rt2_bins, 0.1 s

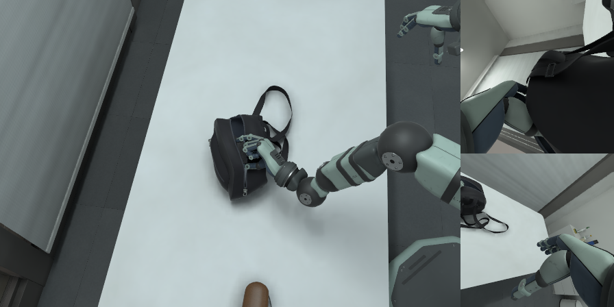R 522 45 383, 0 0 -100, 100 0 0, 81, tips 13 -10 103, 18 89 104, 3 90 105, -11 90 102. L 656 425 148, 70 58 -41, -67 33 -66, 33, tips 12 -8 104, 13 -70 105, 5 -38 53, -9 -36 47. Camera 221 711 1108, 41 -24 -88, -59 -81 -6

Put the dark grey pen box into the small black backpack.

0 128 128 128 128 128 128 0 128 128 128 128 128 128 128 128 128 128 128 128 128 129 122 122 123 125 197 128 128 128 128 128 128 128 128 128 128 128 128
